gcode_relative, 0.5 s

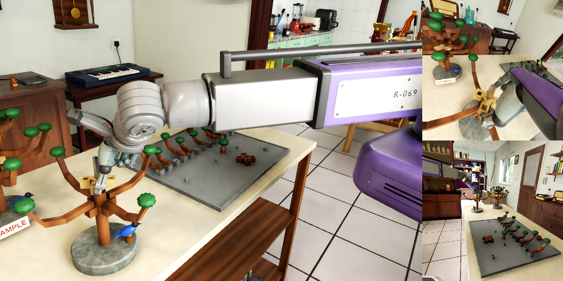R 424 608 189, 15 33 -93, 90 -44 -1, 34, tips 15 8 122, 15 83 123, 7 32 69, -8 29 64, -17 31 56. Base. Camera -132 765 531, 72 -55 -42, -59 -81 5

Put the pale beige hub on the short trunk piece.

G91 G1 X0.5 Y0.4 Z-6.9 A0.0 B0.0 C0.0 S35.4
M100 (thumb) -0.2 -20.1 3.0
M100 (index) -0.9 20.2 1.0
M100 (ring) -0.5 -0.2 1.7
M100 (little) 0.7 -0.4 -1.2
